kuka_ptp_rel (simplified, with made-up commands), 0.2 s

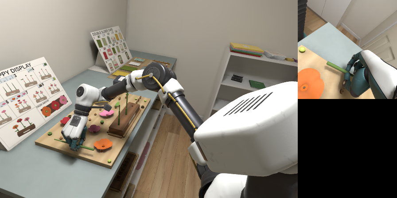R joints -37 138 75 8 64 62, 553 -334 50, 0 0 -100, 13 99 0, 0, tips 17 37 106, 20 55 108, 7 45 63, -10 43 56, -21 39 53. Torso joints 178. Base. Camera 255 184 618, 7 -87 -49, -98 -14 11

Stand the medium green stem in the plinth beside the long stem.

PTP_REL {A1 1.04, A2 -0.33, A3 -0.46, A4 0.53, A5 0.77, A6 -2.34}
GRIP(0.6)
